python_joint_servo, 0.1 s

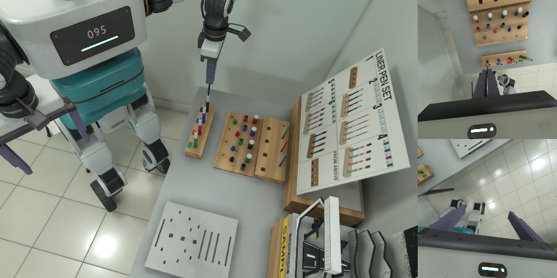R joints -17 133 38 133 -50 73 -123, 297 -225 261, 0 0 -100, 0 -100 0, 128. L joints 112 74 -96 139 -74 95 -80, 288 272 203, 0 0 -100, 58 -82 0, 4. Torso joints 367. Base. Camera 747 -195 817, -38 41 -83, 66 75 7
right.servo_j([-0.292, 2.313, 0.659, 2.324, -0.876, 1.272, -2.138])
right.gripper.move(0.128)
left.servo_j([1.961, 1.298, -1.682, 2.429, -1.300, 1.665, -1.388])
left.gripper.move(0.004)
torso.move(0.367)
base.move(0.000, 0.000, 0.000)

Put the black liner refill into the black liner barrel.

left.servo_j([1.887, 1.313, -1.721, 2.455, -1.399, 1.607, -1.388])
left.gripper.move(0.000)
